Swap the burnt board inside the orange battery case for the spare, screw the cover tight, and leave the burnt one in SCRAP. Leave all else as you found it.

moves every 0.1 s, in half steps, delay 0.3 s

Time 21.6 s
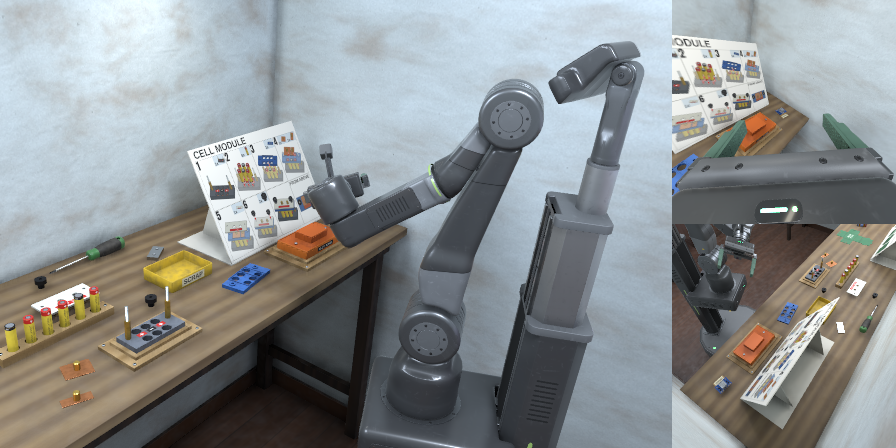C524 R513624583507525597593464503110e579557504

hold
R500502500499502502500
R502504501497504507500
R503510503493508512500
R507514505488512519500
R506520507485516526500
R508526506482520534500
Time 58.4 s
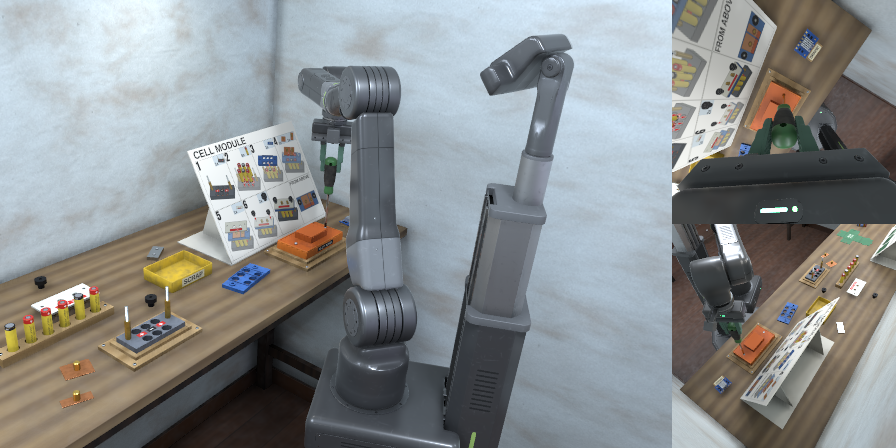C524 R509637643500600500600500502031e523564553

R499494497
R499486497502506501500
R499486497502546501500
R501494498500588500500
R501498498500608500500
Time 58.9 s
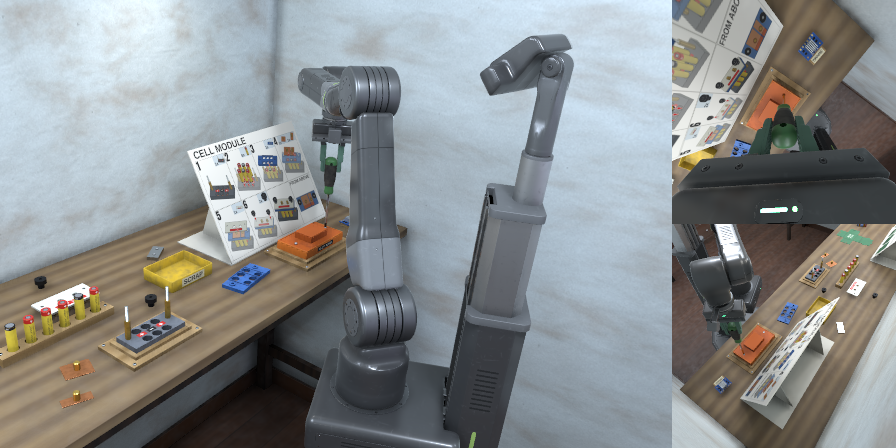C524 R509637643500600500600500506031e523564553

R501498498500612500500
R499498497500610500500
R498498499500610500500
R500498500500612500500
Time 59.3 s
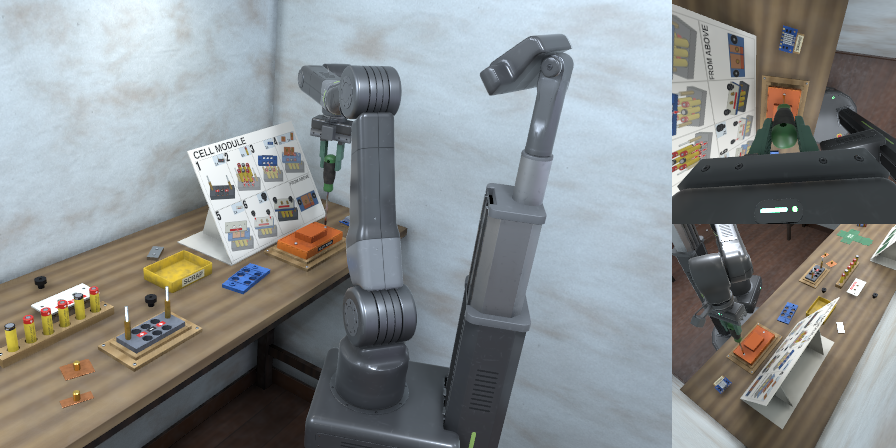C524 R509636643500600500588501452031e523564552

R501498498499612502500
R501500498499610502500
R501500498500610500500
R501498498498612499500
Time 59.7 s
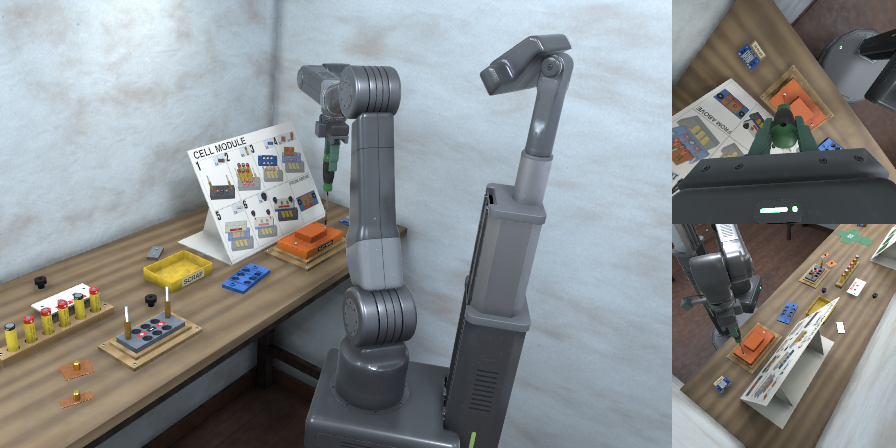C524 R509636644500600501521501402031e523564552

R501498498500612500500
R501498498500612500500
R500498496499612502500
R501498498499610502500
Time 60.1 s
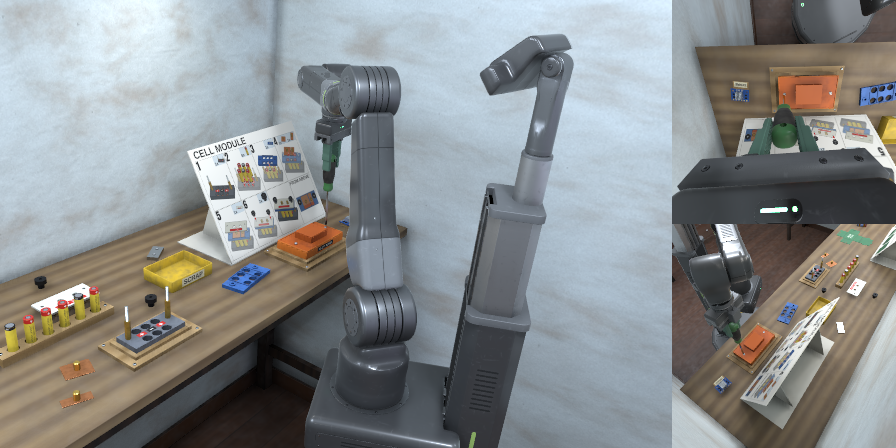C524 R509636644500600500440500420031e523564553

R501498498500610500500
R501498498500612500500
R500498496500612500500
R502498496500612500500
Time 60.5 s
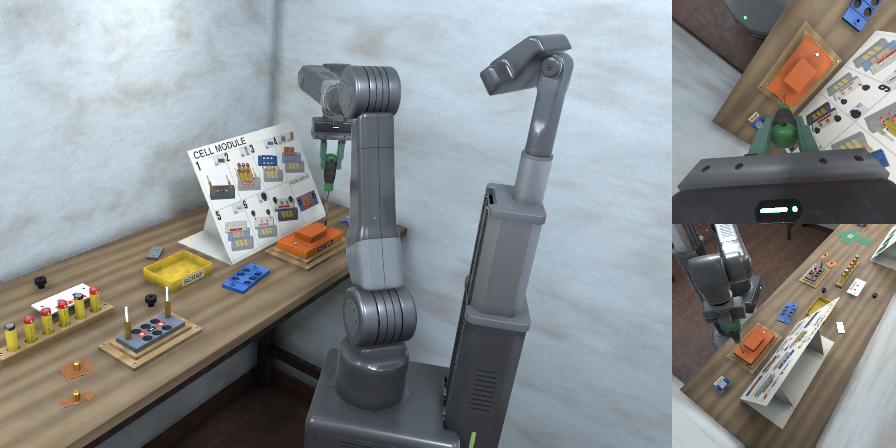C524 R509636644500600500400500493031e523564553

R501498498500612500500
R501498498500610500500
R499500497500602500500
R499508497502564501500
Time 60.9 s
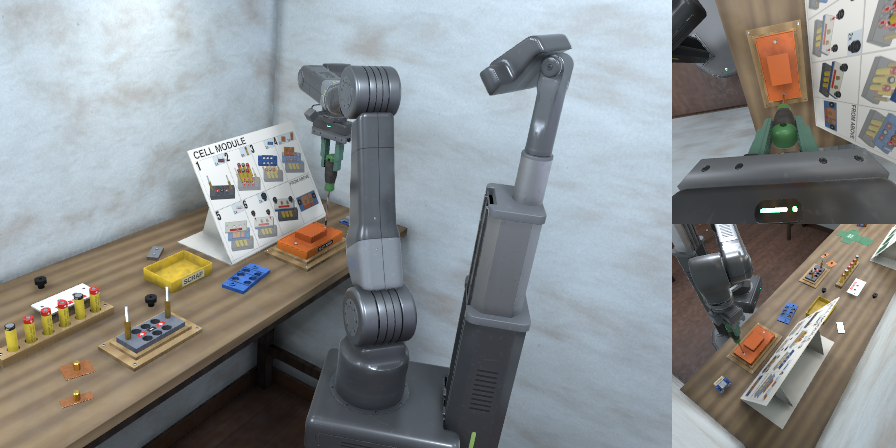C524 R509636643500600500422500563031e523564552

R499516497502514501500
R501510498500456500500
R500504500500410500500
R500504500500392500500
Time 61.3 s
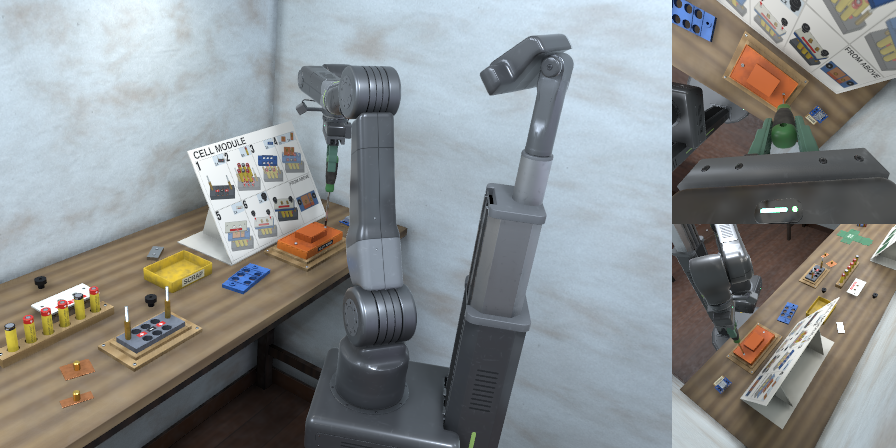C524 R509637643500600500491500600031e523564552

R501504498501388498500
R501504498501386498500
R500504500501386498500
R500504500501386498500
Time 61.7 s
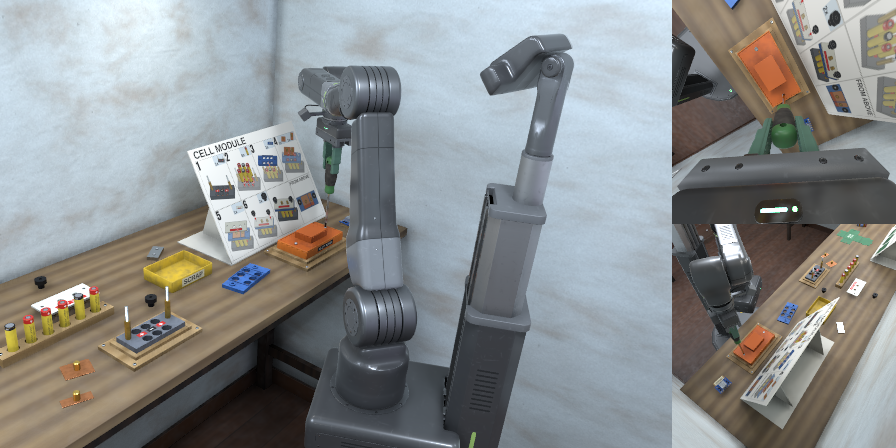C524 R509637643499600500441500581031e523564553

R501504498501386498500
R501504498503386499500
R501504498501388498500
R498504499501388498500
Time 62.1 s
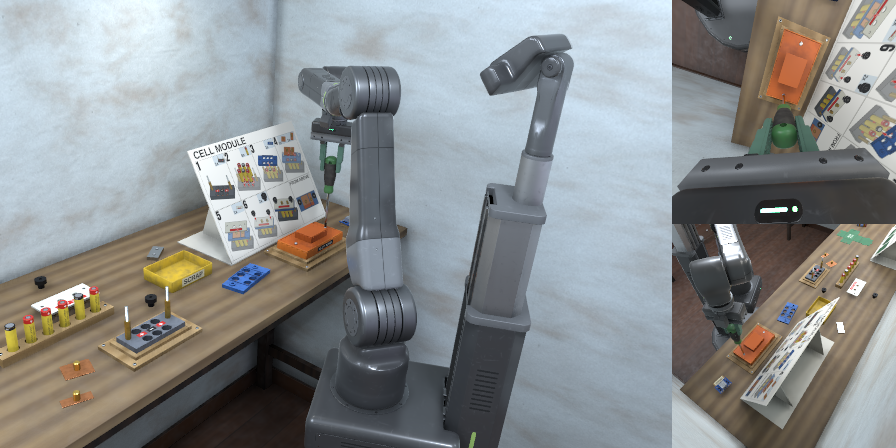C524 R509637643499600500402499519031e523564553

R498504499501386498500
R501504498503386499500
R501504498503386499500
R501504498503386499500
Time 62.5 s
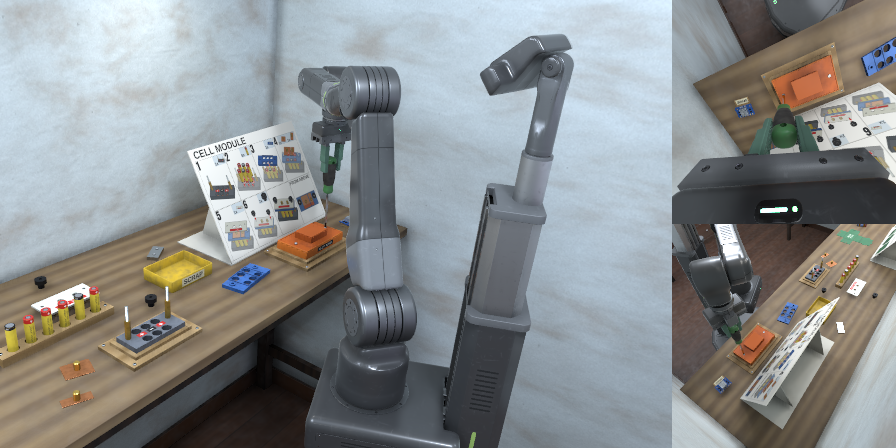C524 R509637643499600500421499438031e523564553

R500504500503386499500
R500504500503386499500
R500504500503386499500
R500504500503388499500
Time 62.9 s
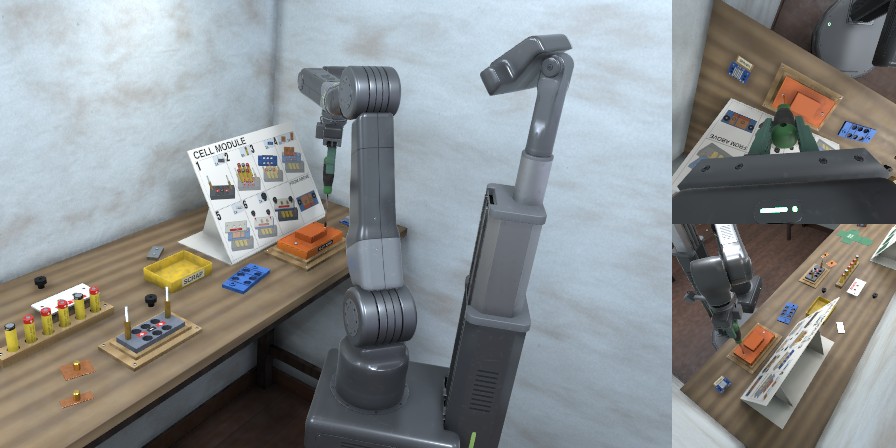C524 R509637643500600500506500400031e523564553

R500504500503388499500
R500504500502386501500
R501504498502394501500
R499504497502434501500
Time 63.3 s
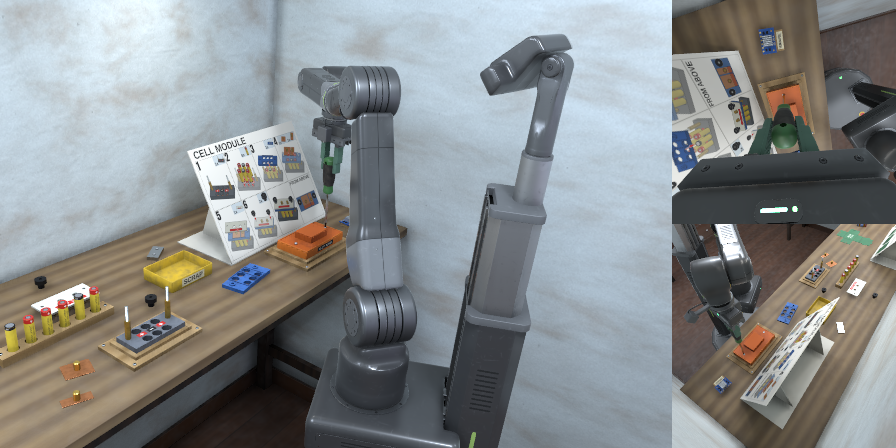C524 R509637643500600500573500431031e523564553

R498504499503476499500
hold
R500504500500498500500
hold
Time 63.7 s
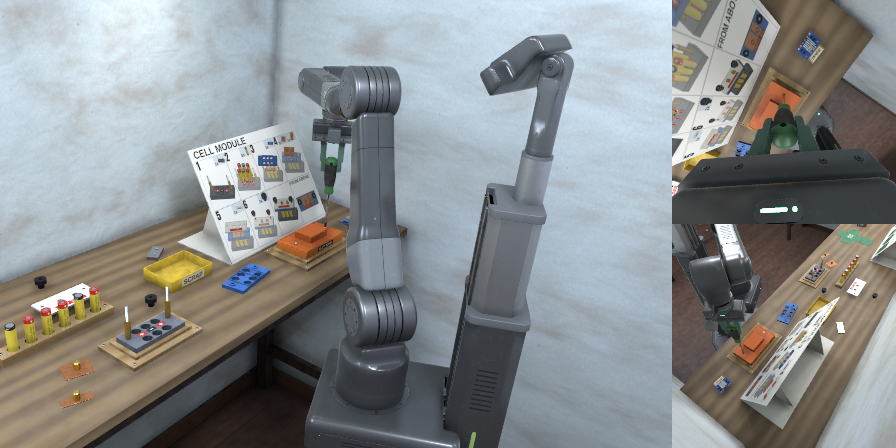C524 R509637643500600500600500504031e523564553

hold
R499494497
R499486497502506501500
R499486497502546501500
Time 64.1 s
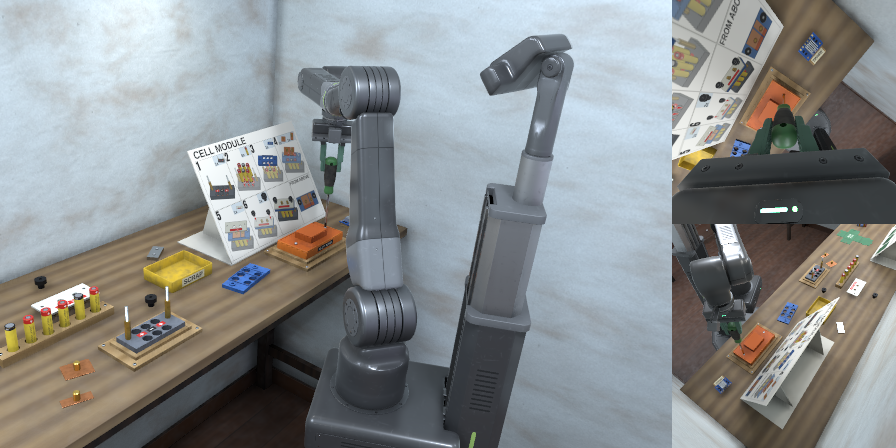C524 R509637643500600500600500507031e523564553

R501494498500590500500
R501498498500608500500
R501498498500612500500
R499498497500612500500
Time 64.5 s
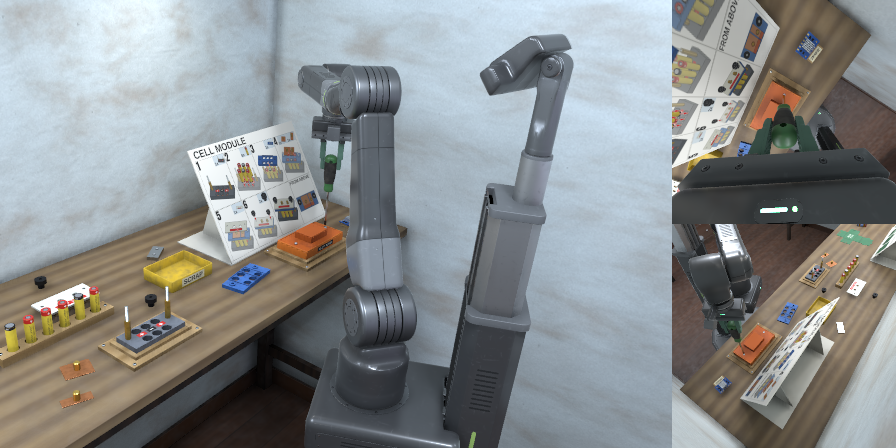C524 R509636643500600500600501491031e523564552

R498498499500610500500
R501498498500610500500
R501498498499612502500
R501500498499612502500
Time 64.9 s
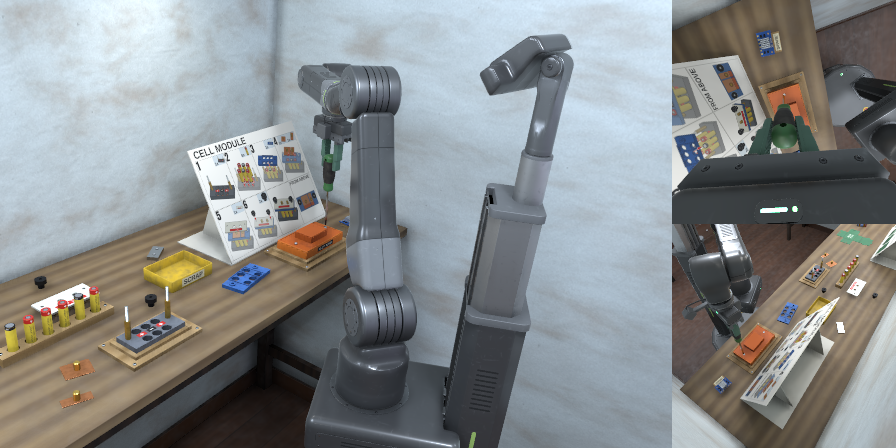C524 R509636643500600501560501420031e523564552

R501500498500610500500
R501498498500610500500
R501498498500612500500
R501498498500612500500
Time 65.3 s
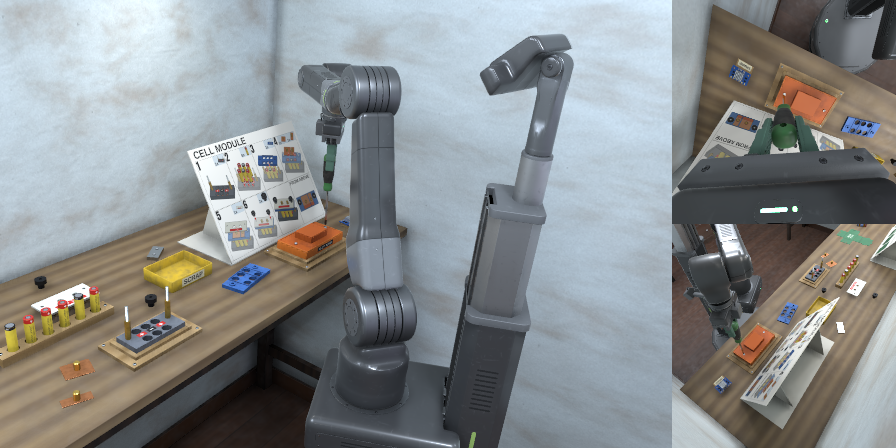C524 R509636643500600500479500402031e523564552

R499498497499612502500
R499498497499612502500
R501498498500610500500
R501498498500610500500
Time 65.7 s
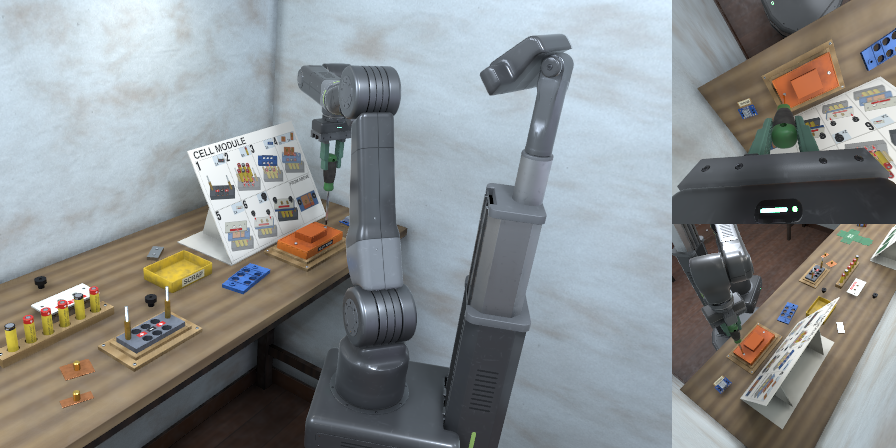C524 R509636644500600500412500452031e523564552

R502498496500612500500
R502498496500612500500
R501498498500612500500
R499498497500612500500
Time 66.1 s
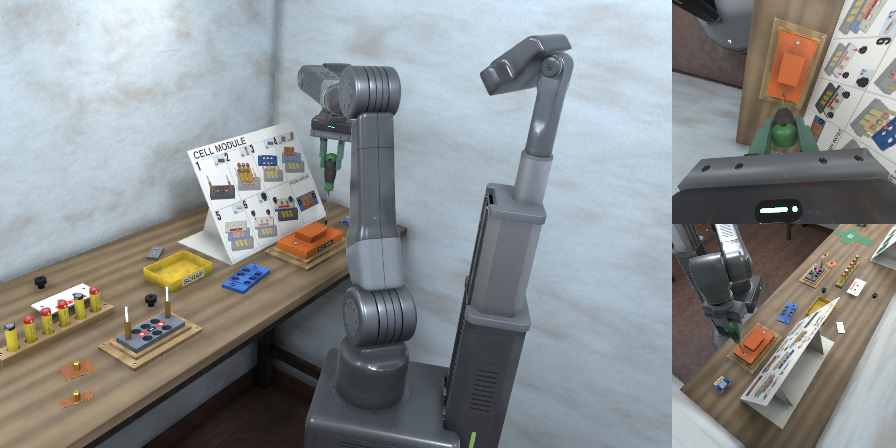C524 R509636644500600500406500535031e523564553

R499500497502602501500
R501508498502562501500
R501514498500514500500
R501510498500458500500
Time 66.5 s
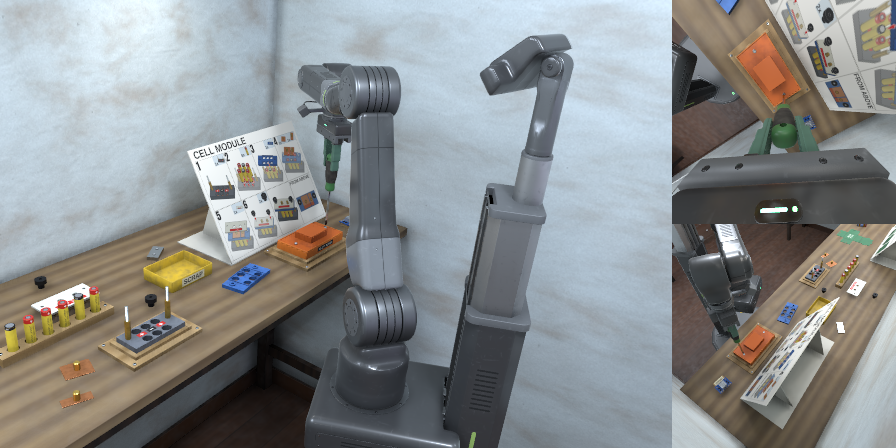C524 R509636643500600500465500594031e523564553

R501504498500412500500
R501504498500390500500
R498504499500386500500
R498504499501386498500
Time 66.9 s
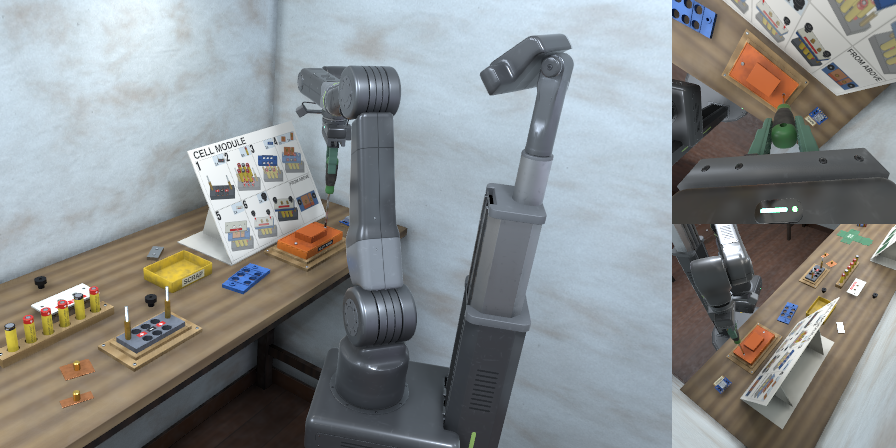C524 R509637643500600500478500598031e523564553

R498504499501386498500
R501504498500388500500
R501504498500388500500
R499504497501386498500
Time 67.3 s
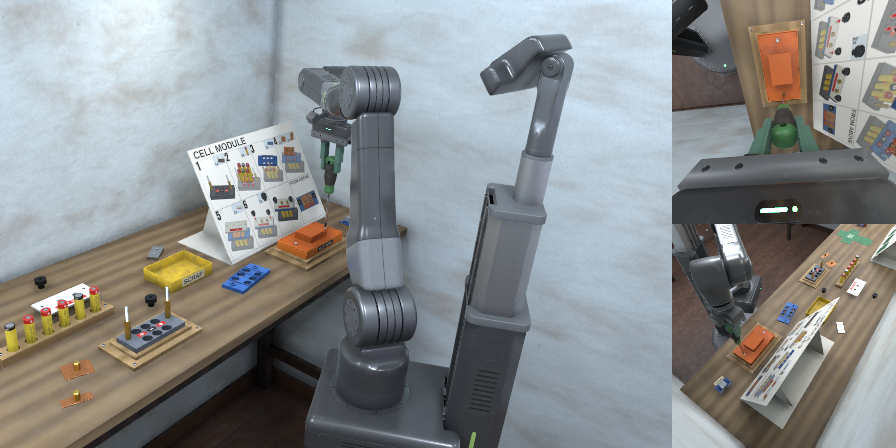C524 R509637643500600500418499558031e523564553

R499504497501386498500
R501504498501386498500
R501504498501386498500
R501504498501386498500
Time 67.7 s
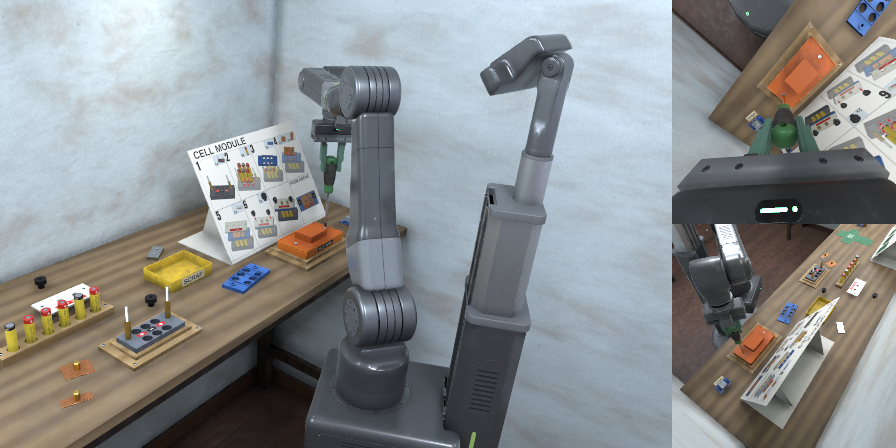C524 R509637643499600500406499466031e523564553

R501504498501386498500
R501504498503388499500
R501504498503388499500
R500504500503386499500
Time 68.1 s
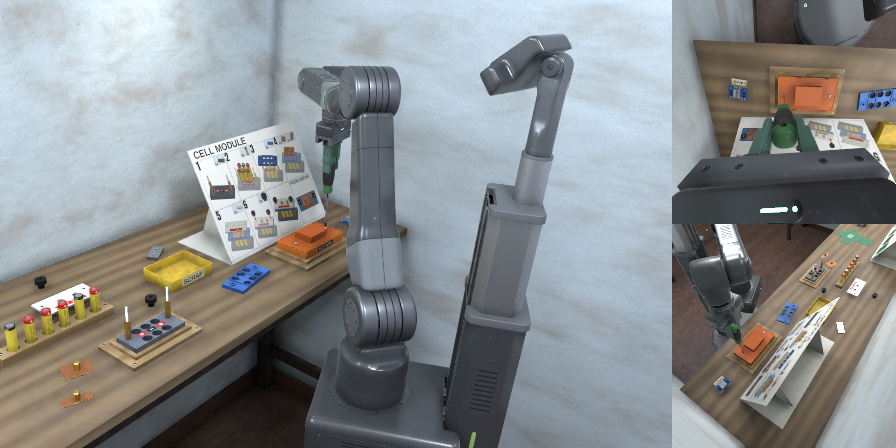C524 R509637643499600500464500407031e523564553

R500504500503386499500
R500504500503386499500
R501504498503386499500
R499504497503386499500
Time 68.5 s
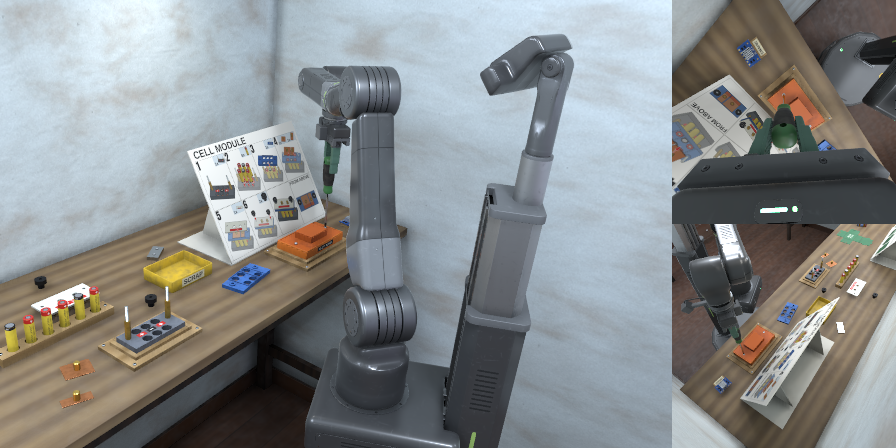C524 R509637643499600500547500412031e523564553

R498504499503394499500
R500504500502434501500
R500504500502476501500
hold
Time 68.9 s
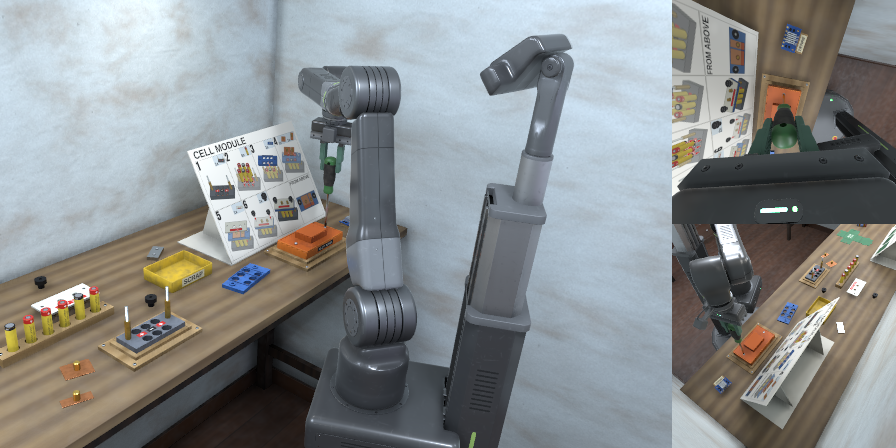C524 R509637643500600500598500478031e523564553

hold
R498494499
R498486499502508501500
R501486498502548501500
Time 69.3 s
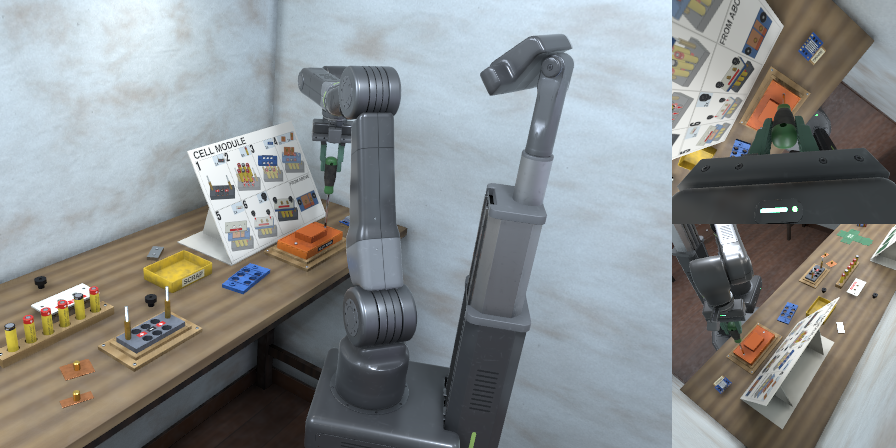C524 R509637643500600500600500507031e523564553

R502494496500588500500
R499498497500606500500
R498498499500610500500
R501498498500612500500
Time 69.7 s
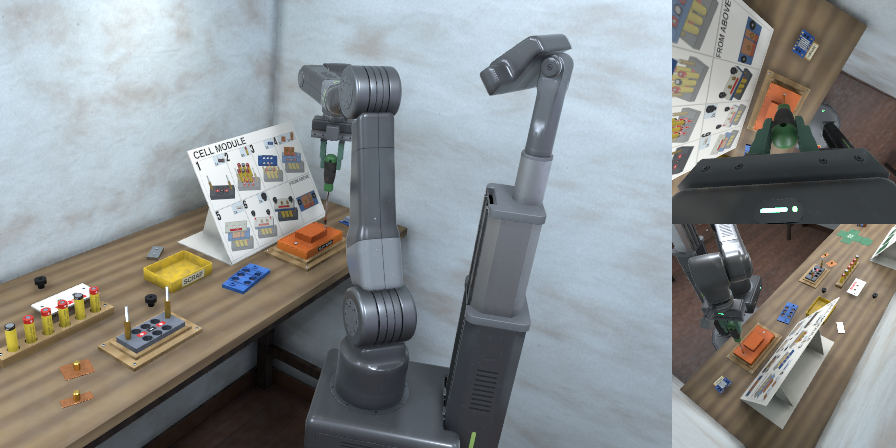C524 R509635643499600500598501481031e523564552

R501498498500612500500
R501498498500612500500
R501498498499610502500
R501500498499610502500
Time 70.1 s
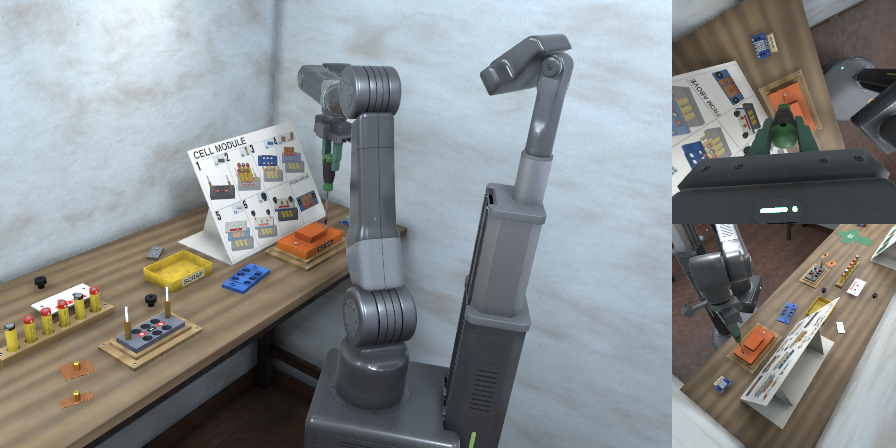C524 R509635643500600501551501414031e523564552

R501500498500612500500
R499498497500612500500
R499498497500612500500
R501498498499612502500
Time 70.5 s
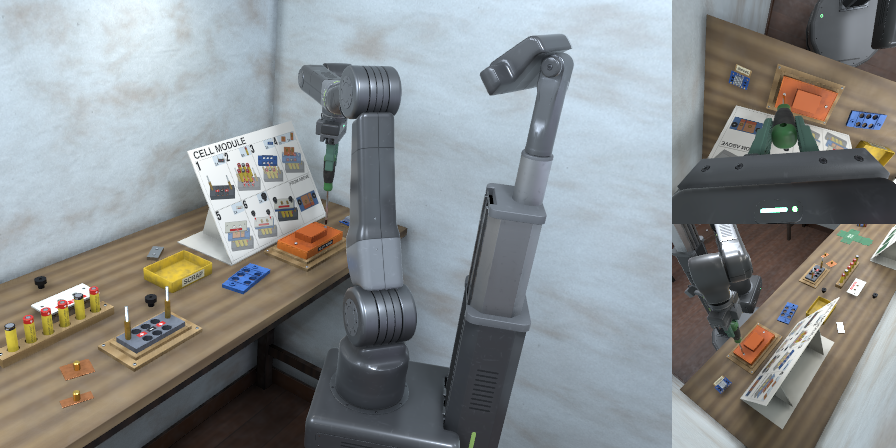C524 R509636643500600500469500405031e523564552

R501498498499610502500
R501498498500610500500
R501498498500612500500
R501498498500612500500
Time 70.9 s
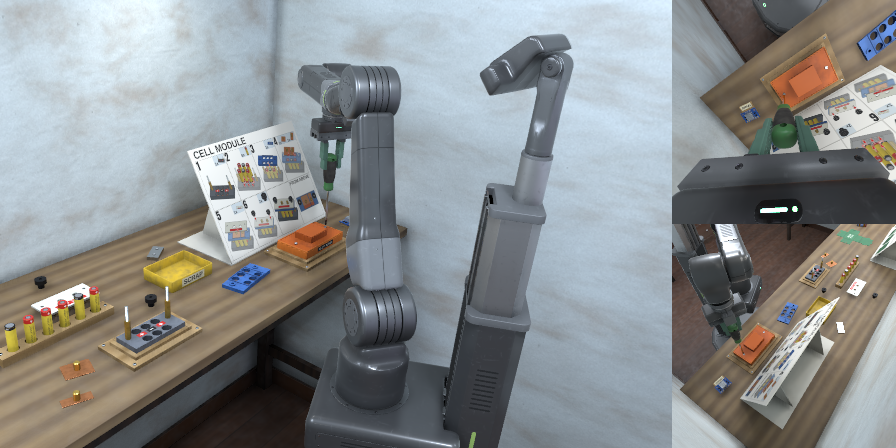C524 R509636643500600500408500462031e523564552

R501498498500612500500
R499498497499612502500
R500498496499610502500
R502498496500610500500
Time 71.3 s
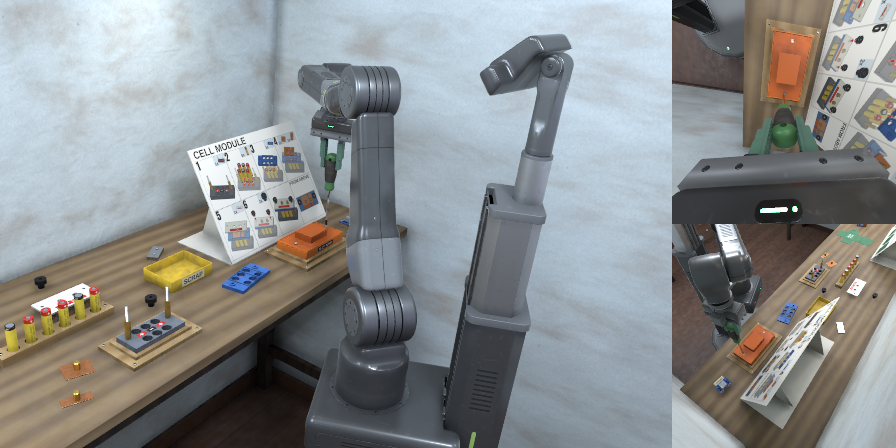C524 R509635644500600500411500545031e523564553

R501500498500604500500
R499508497500564500500
R499516497500514500500
R501510498503456499500
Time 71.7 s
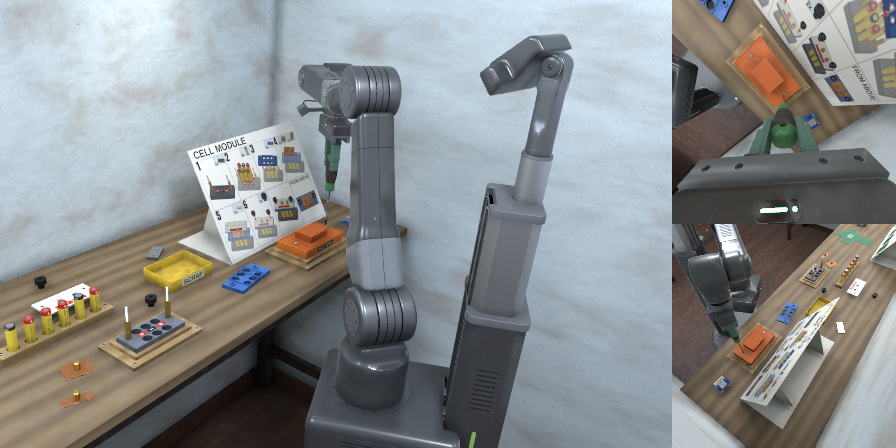C524 R509635643500600500474500597031e523564552

R501504498500410500500
R500504500500392500500
R500504500500388500500
R498504499501386498500
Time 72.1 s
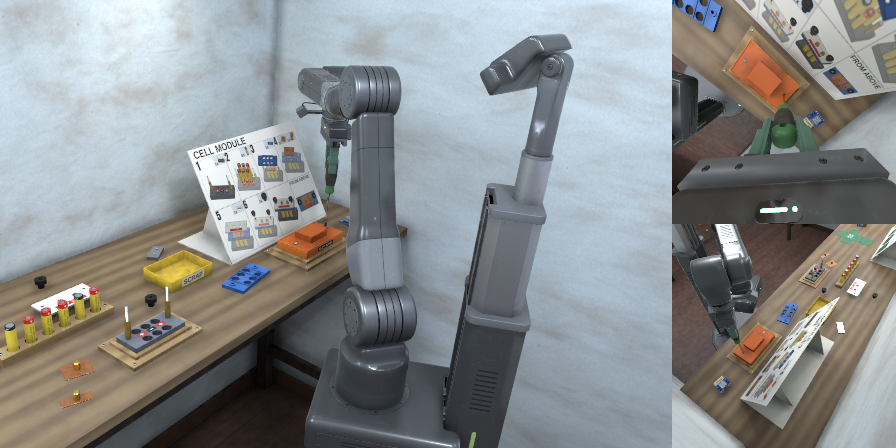C524 R509637643500600501469499595031e523564552

R499504497501386498500
R501504498500386500500
R501504498500386500500
R498504499501386498500
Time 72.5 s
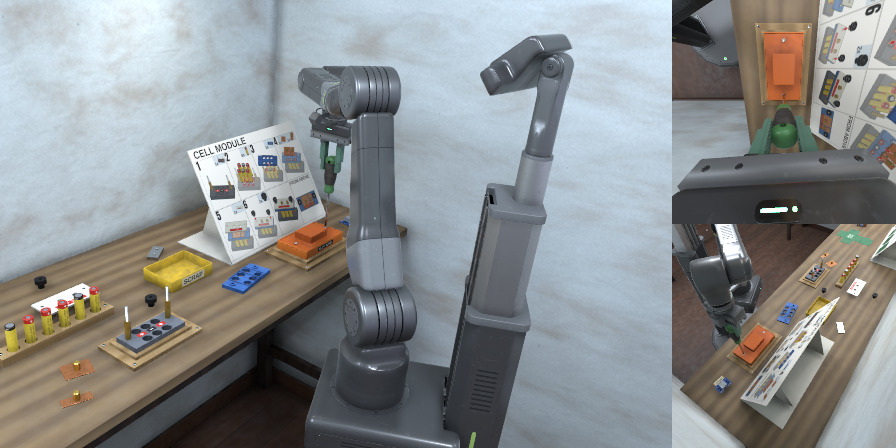C524 R509637643500600500408500539031e523564553

R499504497501386498500
R501504498501386498500
R501504498500388500500
R501504498501388498500
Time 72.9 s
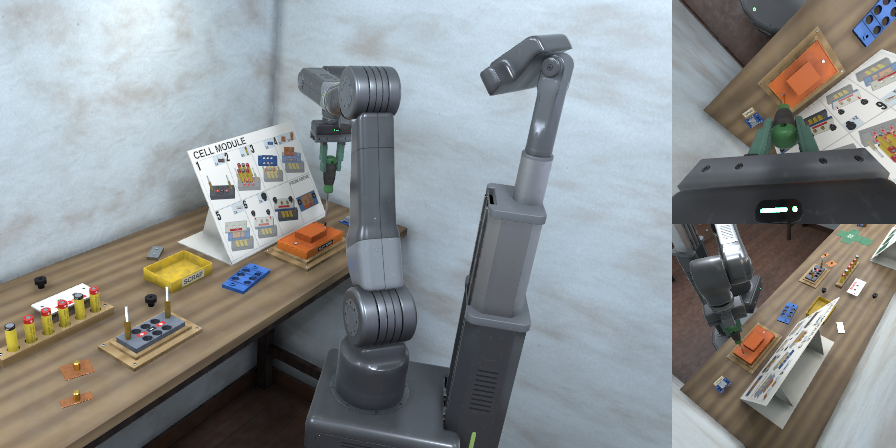C524 R509637643500600500410500456031e523564553

R499504497501386498500
R501504498501386498500
R501504498501386498500
R501504498503386499500
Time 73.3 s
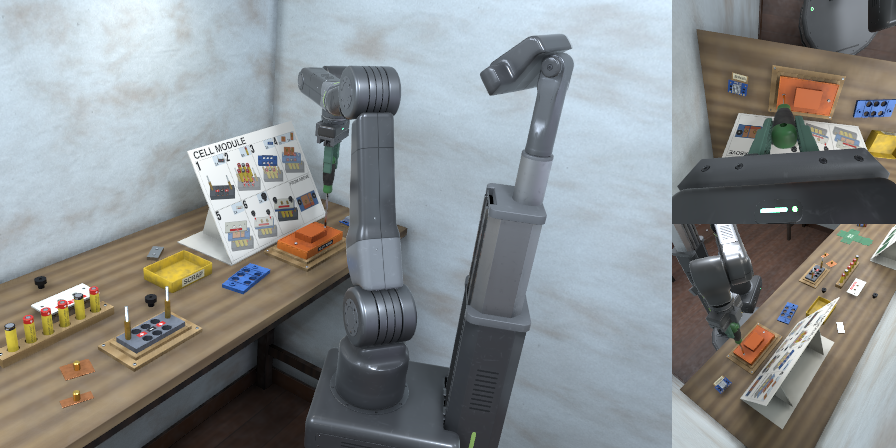C524 R509637643499600500474500403031e523564553

R501504498503386499500
R500504500501388498500
R500504500501388498500
R501504498502386501500
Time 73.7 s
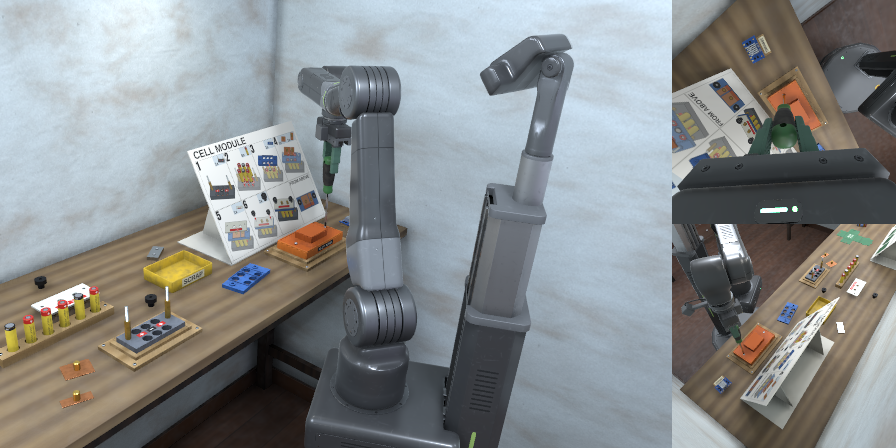C524 R509637643500600500556500417031e523564553

R501504498502394501500
R501504498503434499500
R498504499501476498500
hold
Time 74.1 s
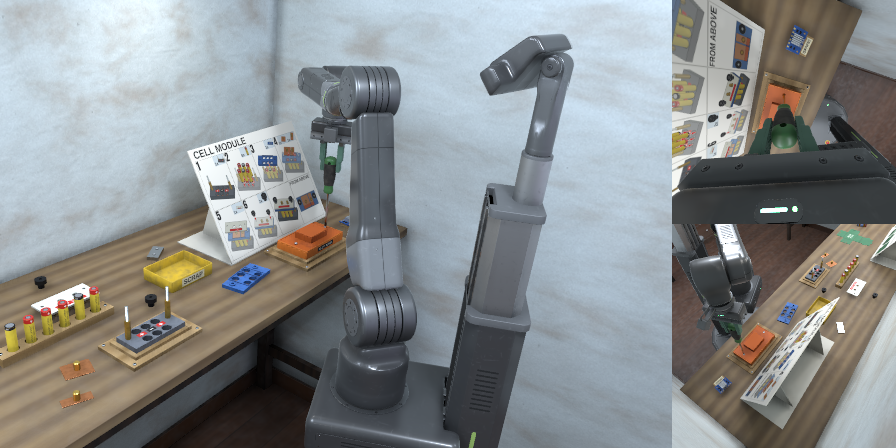C524 R509637643500600500597500478031e523564553

hold
R501494498
R501486498502506501500
R501486498502546501500
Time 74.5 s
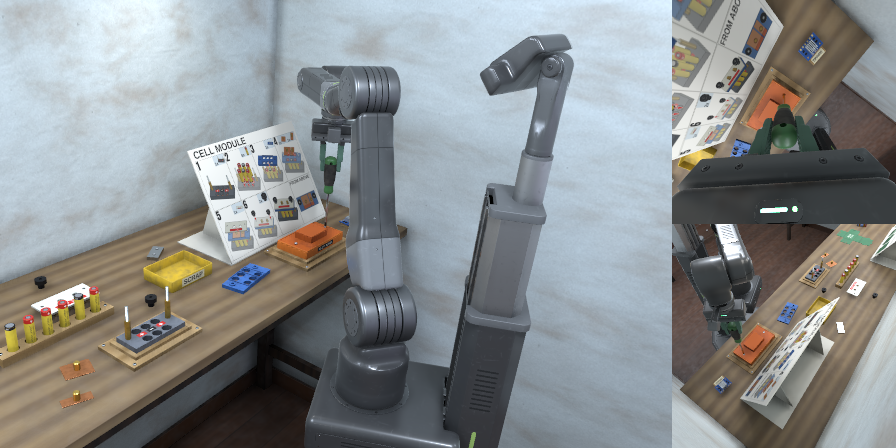C524 R509637643500600500600500507031e523564553

R501494498500590500500
R501498498500608500500
R499498497500610500500
R499498497500610500500
